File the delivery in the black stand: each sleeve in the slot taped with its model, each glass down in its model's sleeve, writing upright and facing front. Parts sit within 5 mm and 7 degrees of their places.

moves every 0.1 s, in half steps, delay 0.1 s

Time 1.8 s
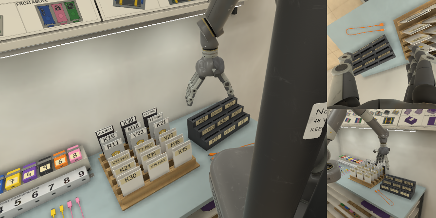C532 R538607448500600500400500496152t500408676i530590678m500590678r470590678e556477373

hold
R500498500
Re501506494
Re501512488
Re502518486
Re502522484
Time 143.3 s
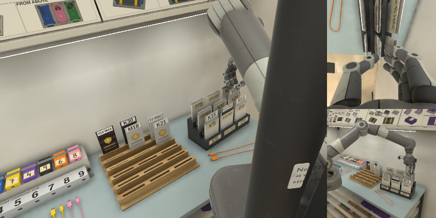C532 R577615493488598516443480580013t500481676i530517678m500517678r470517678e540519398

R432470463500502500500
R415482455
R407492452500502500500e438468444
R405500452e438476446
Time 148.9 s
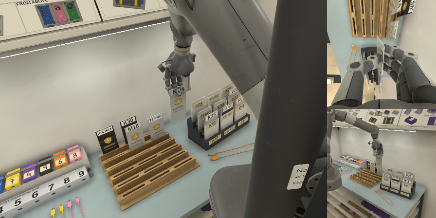C532 R509593448486597519448477582000t500490675i530509678m500509678r470510677e514492343

R587444527500498502500
R592454535500498502500e539488531
R593462544502500502500e529498540
R590472551502498502500e528504550
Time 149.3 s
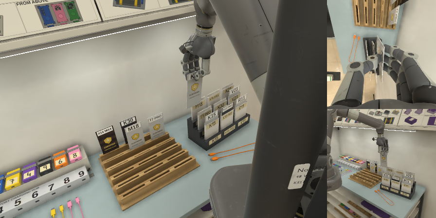C532 R531581457483597520448474582000t500490675i530509678m500509678r470510677e523489349

R590476555502498502500e527510560
R587482561503500504500e526516566
R585488565503498504500e527522572
R584492569504498502500e533528577
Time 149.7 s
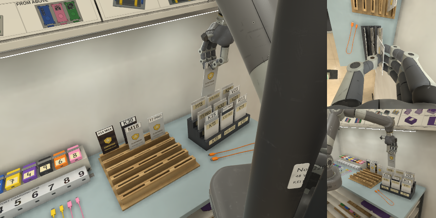C532 R548578469481596520447472580000t500490675i530509678m500509678r470510677e529493364

R582498570503500504500e537534577
R580502572505500505500e541540578
R578504572505498505500e547542576
R572506571
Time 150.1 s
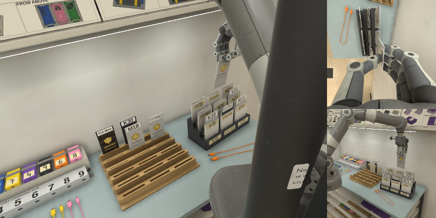C532 R568578487477595522447469579000t500490675i530509678m500509678r470510677e539502382

R564510568504500502500
R549514558506500503500
R535514545506500503500
R515506522
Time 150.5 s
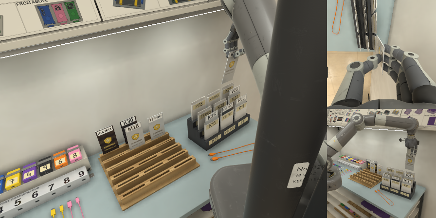C532 R578581498475594523448467578000t500490675i530509678m500509678r470510677e550511394

R503502506502500500500
R496498500
hold
hold
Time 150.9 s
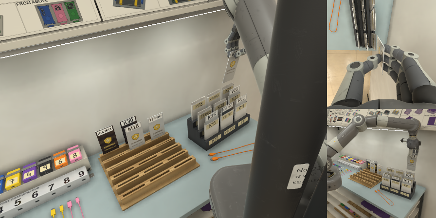C532 R578581499475594524448466578000t500490675i530509678m500509678r470510677e550512395

hold
R503510494
R505522489500500502500
R505526493
R502526498
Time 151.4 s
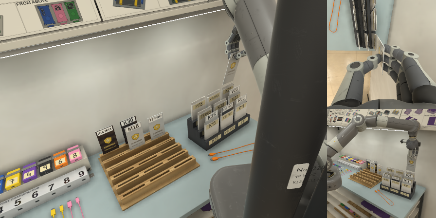C532 R579584498474594524448466578000t500490675i530509678m500509678r470510677e550512395

R498522504
R495514505
R500512504e493512509
R503514504e495514509
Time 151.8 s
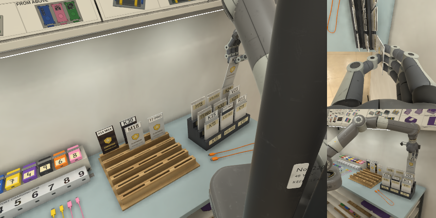C532 R579589499474594524448466578000t500490675i530509678m500509678r470510677e549514396

R490518513500500498500
R479518520502500496500
R476524515505500495500
R481534506505500495500
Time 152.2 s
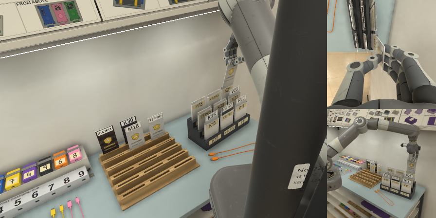C532 R576593502477594525447466578000t500490675i530509678m500509678r470510677e546516397

R486560500505500495500
R490586501505500495500t500520490i500487494m500487494r500489496
R492592503e480528516
R496584502
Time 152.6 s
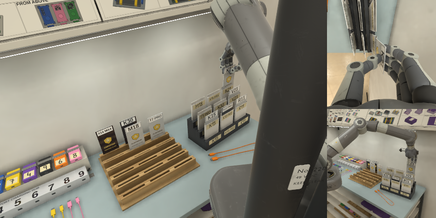C532 R573610502480594527446466577000t500490675i530509678m500509678r470510678e542520399

R500560502
R500534500
R498516500
R498506500
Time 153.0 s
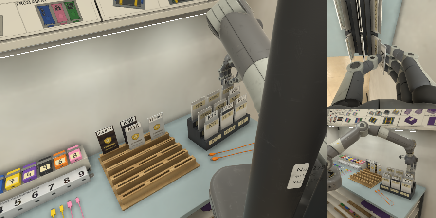C532 R573619502480594527446466577000t500490675i530509678m500509678r470510678e541524401

hold
hold
Rt500515493i500490496m500490496r500491497
Rt500505498i500497499m500497499r500497499
Rt500499500i500501500m500501500r500501500
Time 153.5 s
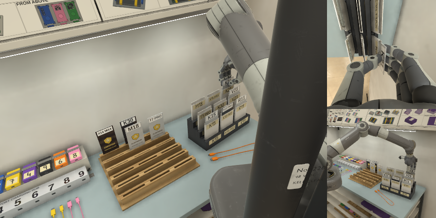C532 R573619502480594527446466577000t500490676i530510678m500510678r470510678e541524401

Rt500498500i500502500m500502500r500502500
Rt500497500i500503500m500503500r500503500
Rt500496499i500504499m500504499r500504499
Rt500493500i500505500m500505500r500505500
